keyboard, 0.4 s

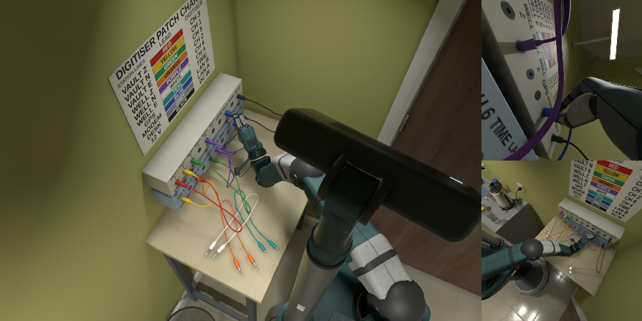R -58 914 821, -43 -7 90, -3 -100 -9, 0, tips 13 39 124, 16 57 126, 6 44 72. Base. Camera 2004, -3 82 57, 100 4 0

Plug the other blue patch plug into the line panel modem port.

> s1 thumb 0 4 -2 index 1 -4 -1 middle 0 0 -3
